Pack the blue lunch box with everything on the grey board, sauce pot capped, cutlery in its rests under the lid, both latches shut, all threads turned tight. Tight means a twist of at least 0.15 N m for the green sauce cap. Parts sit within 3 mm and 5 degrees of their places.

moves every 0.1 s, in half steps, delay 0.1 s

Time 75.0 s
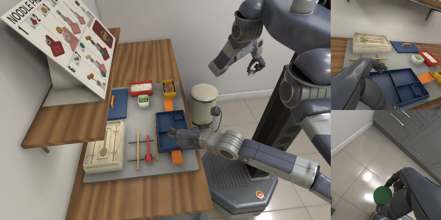C546 R643706538472596500595527517026t515518625i516572625m506545563r490543556l478542551e570664489 L512657369493564576600500509088t515505625i524402626m506402626r490460566l478461559e602617282

R439460563519472505500e478494500
R436460559519472505500
R433460554517472505500
R429458551517472507500
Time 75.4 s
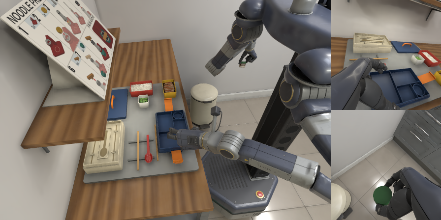C546 R629697552468595507587526541026t516518625i516573625m506545563r490543556l478542551e566663489 L512657368493565576600500510088t515505625i524402626m506402626r490460566l478461559e602617282

R426458547517470507500
R423460540517470507500
R420462534515470506500
R416460529515470508500
